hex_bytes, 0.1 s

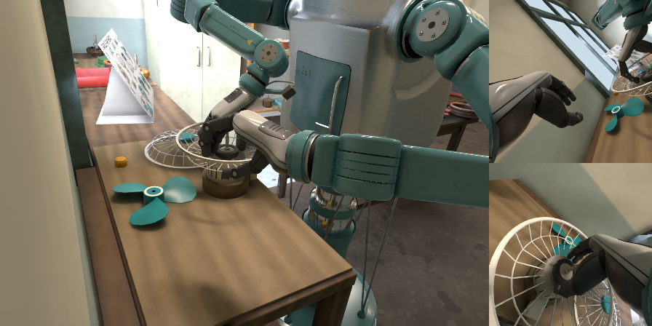R -21 325 701, 0 100 1, -91 0 -41, 62, tips 15 8 125, 21 85 126, 4 85 126. L -21 234 459, -59 72 38, 61 70 -39, 28, tips 15 -25 125, 21 -68 125, 4 -69 125. Base. Camera 440, 3 46 89, 100 -6 0

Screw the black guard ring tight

8037F580080880455F59C800800800800800800800800800800800800800800800B43800800800800800800800800800800800800
